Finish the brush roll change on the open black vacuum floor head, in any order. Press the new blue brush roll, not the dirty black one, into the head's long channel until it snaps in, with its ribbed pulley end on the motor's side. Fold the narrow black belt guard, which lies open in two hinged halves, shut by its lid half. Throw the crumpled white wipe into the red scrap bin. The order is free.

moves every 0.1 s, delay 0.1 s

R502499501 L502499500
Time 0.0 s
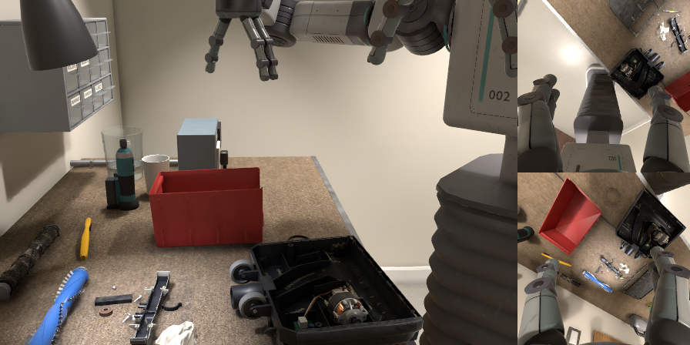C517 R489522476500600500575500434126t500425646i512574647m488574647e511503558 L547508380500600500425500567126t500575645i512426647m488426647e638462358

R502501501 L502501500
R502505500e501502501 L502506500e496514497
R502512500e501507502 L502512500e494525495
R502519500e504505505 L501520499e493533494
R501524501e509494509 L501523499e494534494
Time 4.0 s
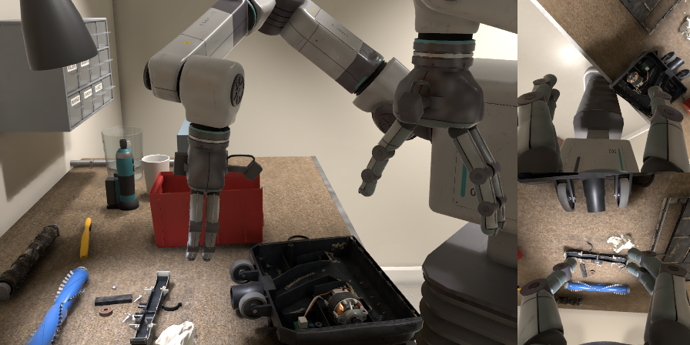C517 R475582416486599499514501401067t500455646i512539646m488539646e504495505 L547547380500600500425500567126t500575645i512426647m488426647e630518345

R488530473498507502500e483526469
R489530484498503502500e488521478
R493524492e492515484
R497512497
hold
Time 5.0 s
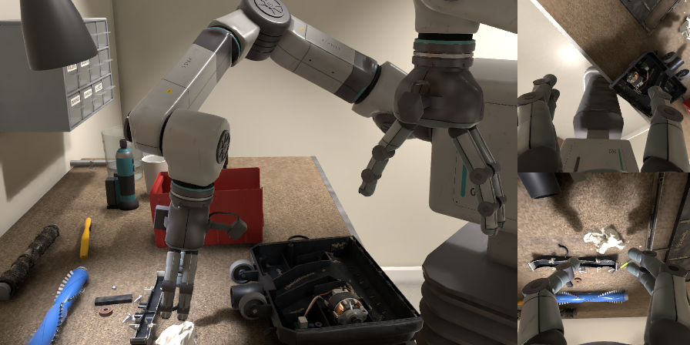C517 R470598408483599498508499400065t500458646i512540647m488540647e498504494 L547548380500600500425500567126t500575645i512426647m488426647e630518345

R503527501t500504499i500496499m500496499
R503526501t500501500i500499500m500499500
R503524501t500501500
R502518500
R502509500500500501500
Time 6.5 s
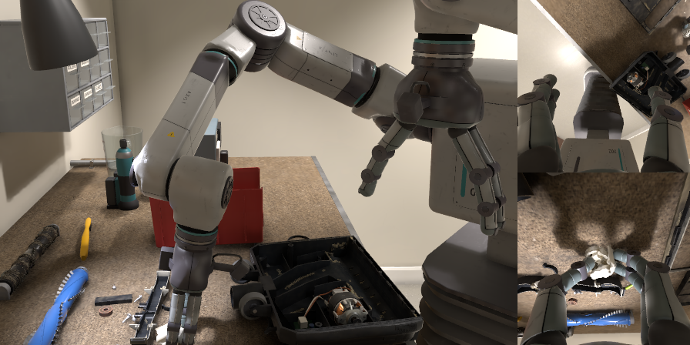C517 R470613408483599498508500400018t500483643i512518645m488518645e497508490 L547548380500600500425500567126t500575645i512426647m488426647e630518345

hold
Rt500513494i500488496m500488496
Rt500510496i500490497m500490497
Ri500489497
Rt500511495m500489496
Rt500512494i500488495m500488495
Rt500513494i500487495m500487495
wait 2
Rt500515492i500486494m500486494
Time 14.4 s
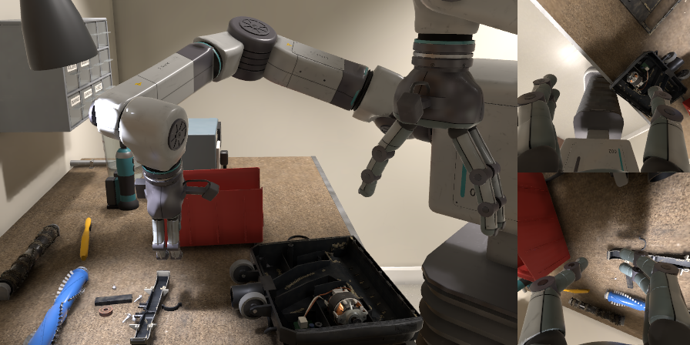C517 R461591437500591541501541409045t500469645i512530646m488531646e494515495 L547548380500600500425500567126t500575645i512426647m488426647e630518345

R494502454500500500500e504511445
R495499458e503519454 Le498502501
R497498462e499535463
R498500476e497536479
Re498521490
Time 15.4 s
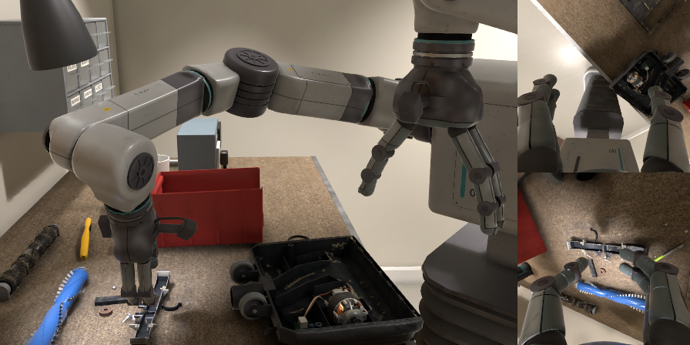C517 R458593413500591542501542409045t500469645i512530646m488531646e494527475 L547547380500600500425500567126t500575645i512426647m488426647e630518345

R498499501500495500500t500498500i500502500m500501500
R495499502500491500500
R492498503499486500500i500501500e502492497
R490498504499483499500m500501500e502492500
R489499504499481499500e500497502
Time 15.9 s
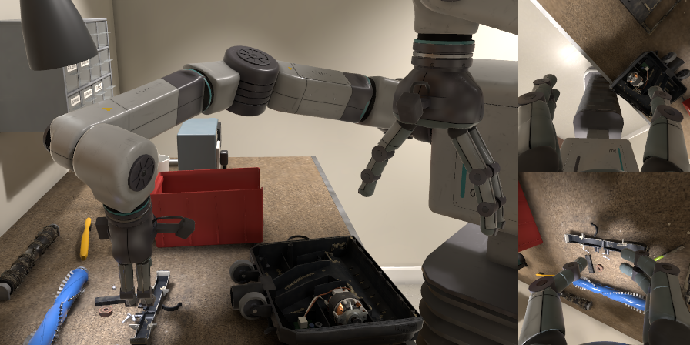C517 R455593413494591541515542410047t500467645i512532646m488531646e494524476 L547548380500600500425500567126t500575645i512426647m488426647e630517345

R489501504499481500500
R489500503499482500500
R489499503499482499500
R489499504499481499500
R489499504499481500500
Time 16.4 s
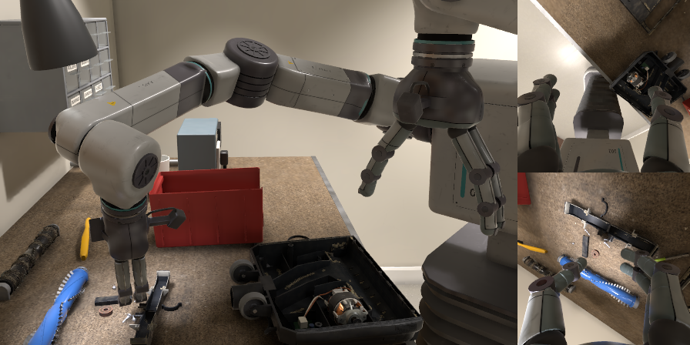C517 R448594415483592536545539420048t500467645i512532646m488532646e493523481 L547548380500600500425500567126t500575645i512426647m488426647e630518345

R489499504499482500500
R489499504500482500500
R489499503500482500500
R489499503499481499500e497505509
R488499504499481499500e497505511
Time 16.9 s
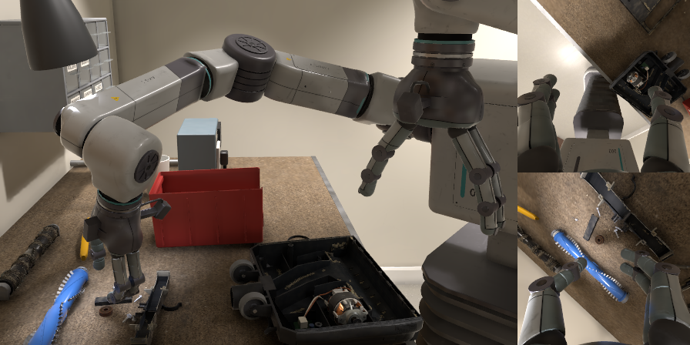C517 R441595416473592527569538439048t500467645i512532646m488532646e492523487 L547548380500600500425500567126t500575645i512426647m488426647e630517345

R488499505499482499500e497506511
R489499504499482500500e498503510
R489499503499482500500e499500509
R489498503499481500500e499497508
R489500505499481499500e499500508
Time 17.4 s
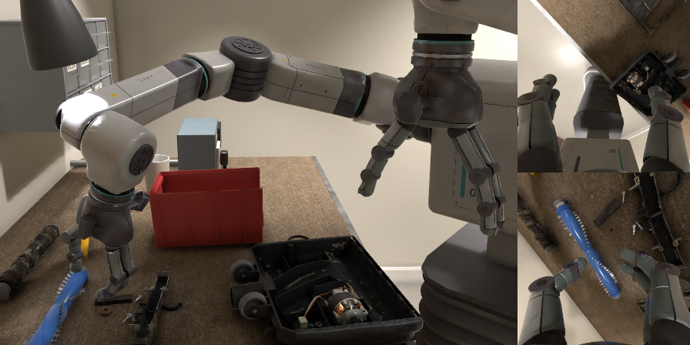C517 R433595418467593515586536465048t500467645i512532646m488532646e491523494 L547547380500600500425500567126t500575645i512426647m488426647e630518345

R488499504499482499500e499500508
R487499504499482499500e500498506 Le499500500
R488501504499481500500e499502506
R488502504499482500500e499503505
R488506503499486500500e500502502
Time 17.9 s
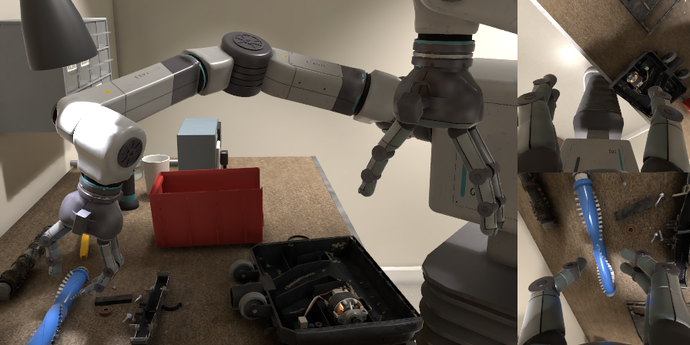C517 R427596419465594503594535495048t500467645i512532646m488532646e491522500 L547548380500600500425500567126t500575645i512426647m488426647e630517345

R490510502499491500500
R496509501
R500502500500499500500
hold
hold
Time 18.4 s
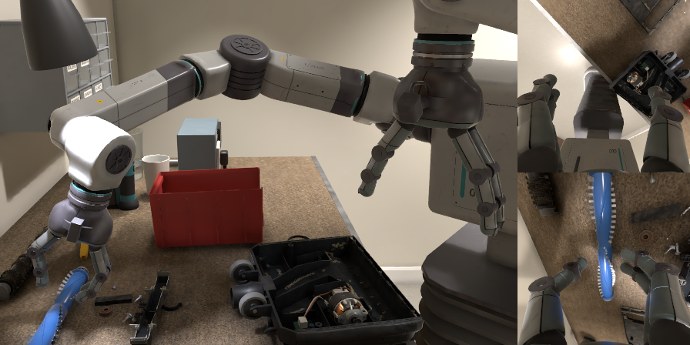C517 R423600420466594498594534505048t500467645i512532646m488532646e491523500 L547548380500600500425500567126t500575645i512426647m488426647e630517345

hold
hold
R499507500t500502500i500498500m500499500
R497515499t500507499i500495500m500495500
R496518499t500502500i500499500m500499500
R496516500t500509498i500493499m500493499e499506488
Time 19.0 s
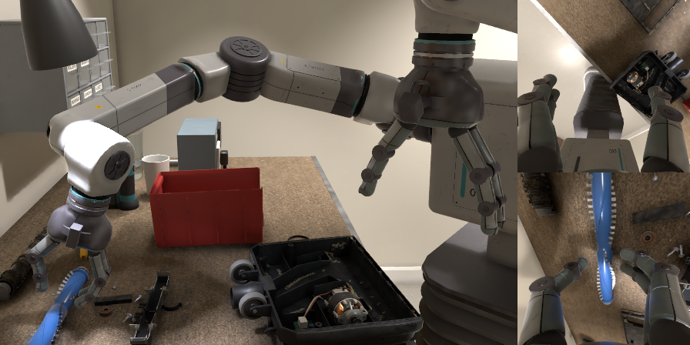C517 R422605419466594498594534505042t500471645i512529646m488530646e490526498 L547548380500600500425500567126t500575645i512426647m488426647e630517345

R496513500t500499500i500500501m500500501e500504488
R497511501i500501500e499505488
R499506501t500496501m500502500
Ri500501500m500501500
hold
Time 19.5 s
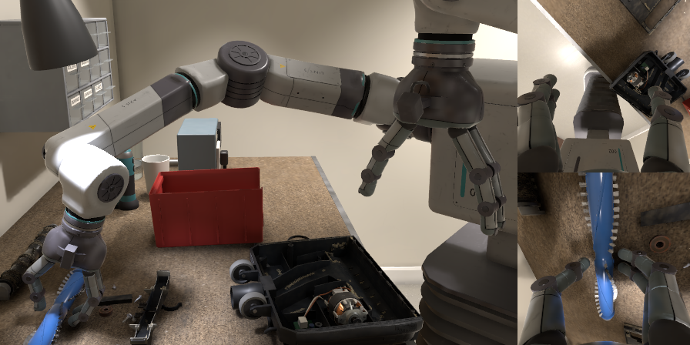C517 R419611419466594498594534505041t500470645i512529646m488529647e490527495 L547548380500600500425500567126t500575645i512426647m488426647e630517345

Rt500502500i500497500m500497500
Rt500505500i500495500m500495500
Ri500495500m500495500
Rt500504500i500495500m500495500
Rt500504500i500495500m500495500
Rt500504500i500495500m500495500
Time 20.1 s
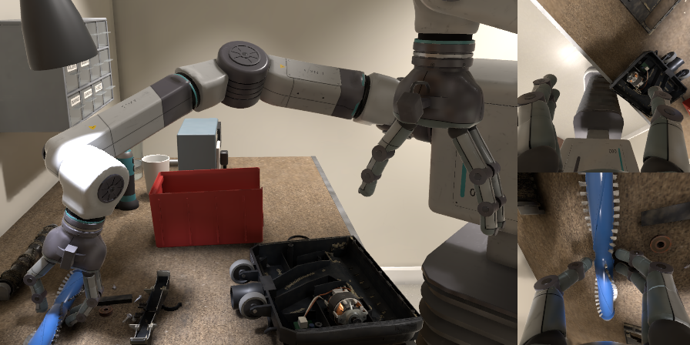C517 R419611419466594498594534505031t500475645i512523647m488523647e490526495 L547548380500600500425500567126t500575645i512426647m488426647e630517345

Rt500504500i500495500m500495500
Rt500504500i500495500m500499500
Rt500502500i500495500
Rt500505498i500496498m500494498
Rt500517493i500487495m500484494
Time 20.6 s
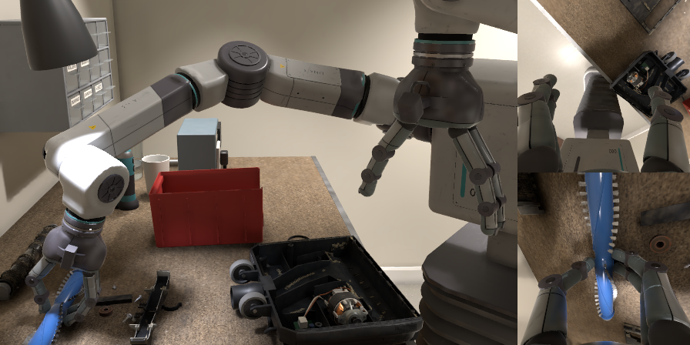C517 R419611419466594498594534505024t500479646i512518647m488521647e490526495 L547548380500600500425500567126t500575645i512426647m488426647e630517345

Rt500527486i500479490m500476490
Rt500529485i500477490m500475490
R502497500m500475490
hold
hold
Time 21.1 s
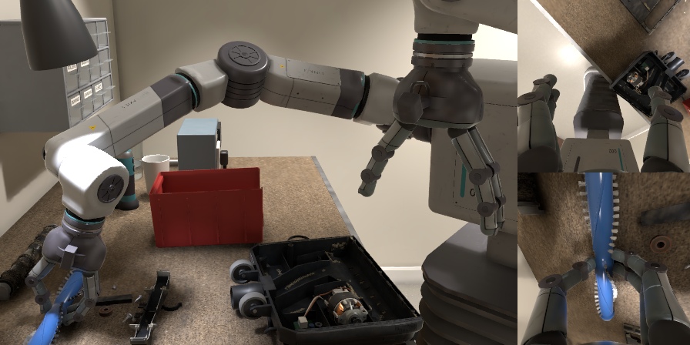C517 R419611419466594498594534505020t500481644i512517646m488519646e490526495 L547548380500600500425500567126t500575645i512426647m488426647e630517345

hold
hold
R502496500
hold
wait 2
R505482501
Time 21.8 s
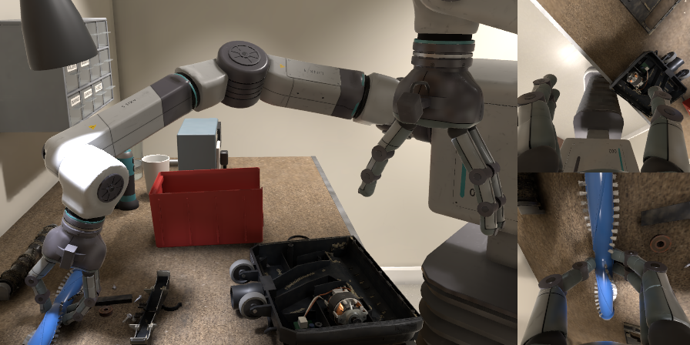C517 R419611419466594498594534505019t500481644i512517646m488519647e490526495 L547548380500600500425500567126t500575645i512426647m488426647e630517345

R509468501500499500500
R516459502500494500500
R522464504500489500500
R524472505500484500500
R524484505501482499500
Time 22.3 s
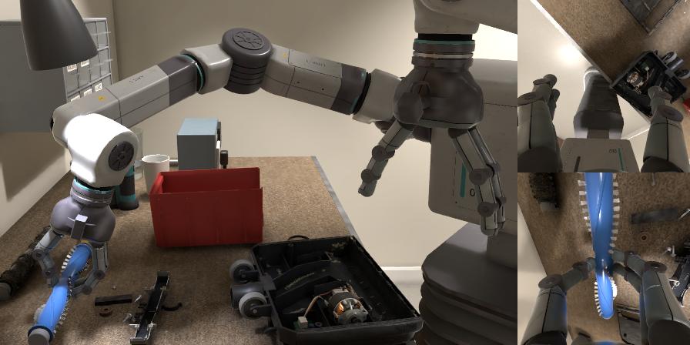C517 R426596420466594494593534515019t500481644i512517646m488519647e492519505 L547548380500600500425500567126t500575645i512426647m488426647e630517345

R524491504501481499500e500505520
R524493503501480499500
R523494504501480499500
R523493504501481499500
R524492505501481500500
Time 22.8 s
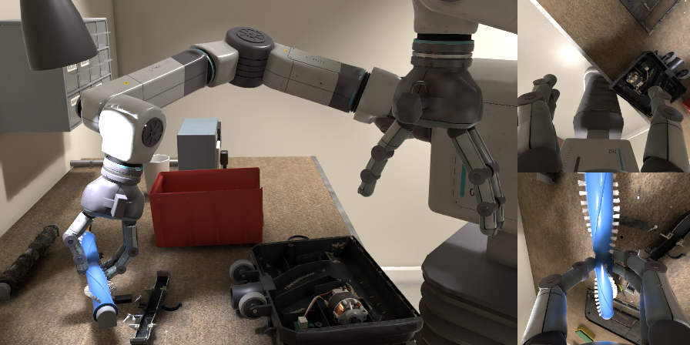C517 R437593422471595485582533548019t500481644i512517646m488519647e493520517 L547548380500600500425500567126t500575645i512426647m488426647e630517345

R523492504500481500500
R524493504500480499500
R523494504501481499500
R524494504501481499500
R524494504501480499500
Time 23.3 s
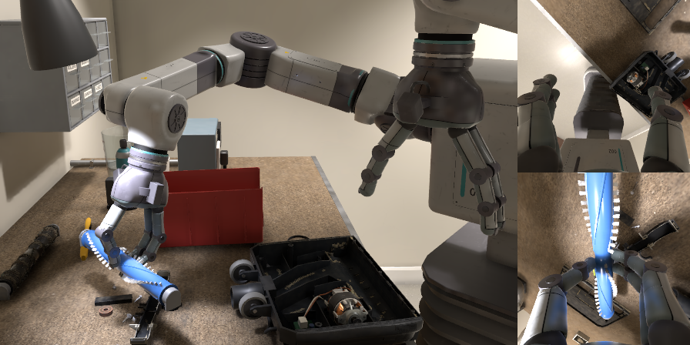C517 R449590424479595477561531573019t500481644i512517646m488519647e495523526 L547548380500600500425500567126t500575645i512426647m488426647e630517345

R524494504501480500500
R524494504501480500500
R525494504501481500500e501509508
R524495504501481500500
R524496504501481500500
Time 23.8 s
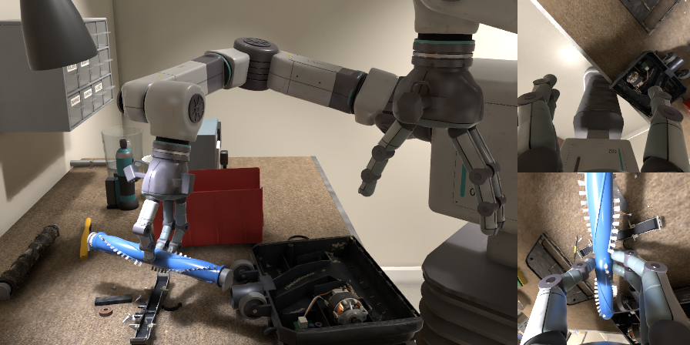C517 R461589426488595473531530590019t500481644i512517646m488519647e496527533 L547548380500600500425500567126t500575645i512426647m488426647e630517345

R525495503501480500500
R524495503501481500500
R525496504501481500500
R525496504500481500500
R525496504501480500500
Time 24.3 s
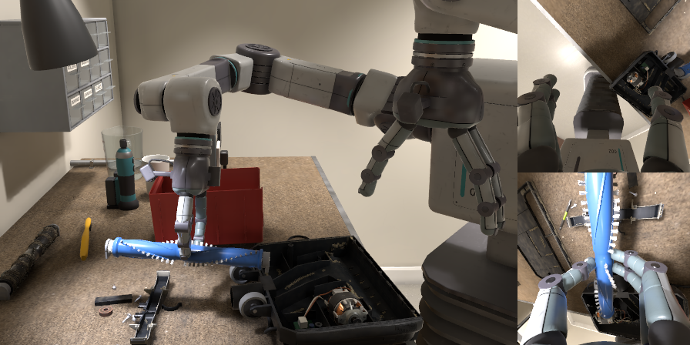C517 R473588428497596472498528596019t500481644i512517646m488519647e497529537 L547548380500600500425500567126t500575645i512426647m488426647e630517345

R525496504501480500500i500477490m500475489
R525496504501480500500
R525496503501481500500
R525496503501481500500
R526497504501481500500
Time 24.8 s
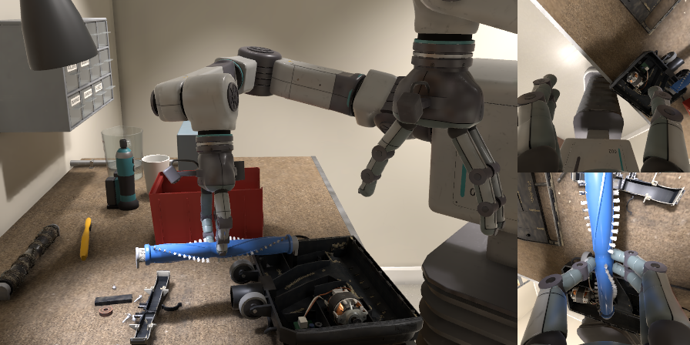C517 R486587430507596474464527589019t500481644i512517646m488519647e498530538 L547548380500600500425500567126t500575645i512426647m488426647e630517345

R526497504500481500500
R526497504500480500500
R526497504501480501500e498502497
R526498504501480501500
R527499503501481500500
